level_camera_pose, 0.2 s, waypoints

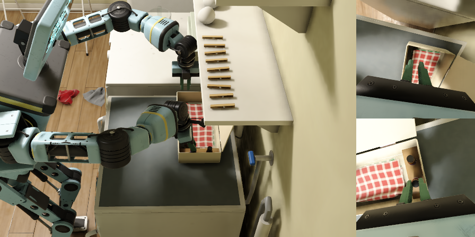R 83 1282 1064, 34 94 1, 2 0 -100, 17. L 54 1231 1346, 1 100 0, 100 -1 2, 15. Base. Camera 1359, 1 73 69, 100 -2 0
R521821516534594501502500400017 L514808586501600500600499502015 B500500500

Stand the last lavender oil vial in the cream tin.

R521823516535594501502500400010
